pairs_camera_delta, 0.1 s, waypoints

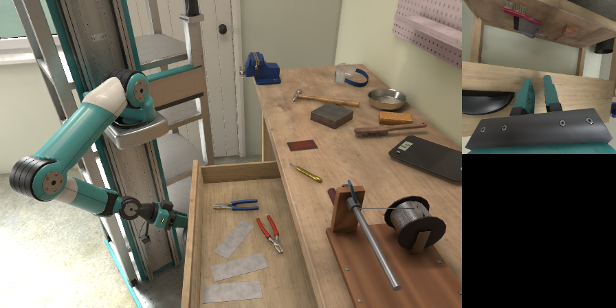R -160 223 1095, 83 30 47, -40 -25 88, 19. Camera 804, -6 -83 -56

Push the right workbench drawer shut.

position x=+42 y=-3 z=-2 rotation rx=-0.8 ry=-0.5 rz=+0.4
